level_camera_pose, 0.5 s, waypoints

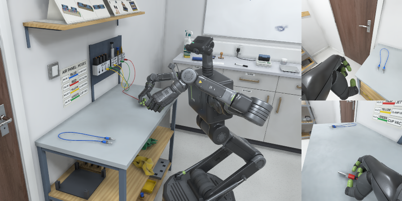R 2 785 1732, 26 85 -47, -88 0 -48, 14, tips 17 27 107, 17 67 108, 6 44 74, -10 40 66, -22 39 60. L 34 509 1099, -29 88 38, 80 0 60, 13, tips 17 -27 106, 17 -67 107, 6 -44 74, -10 -40 66, -22 -39 59. Base. Camera 792, 2 39 92, 100 -4 0
R500696683526585453412500452014t500500500i500500500m500500500r500500500l500500500 L508627525471588538580500560013t500500500i500500500m500500500r500500500l500500500 B500500500

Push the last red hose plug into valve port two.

R501699683525585453412500452011t500503500i500497500 Lr500500499l501501500
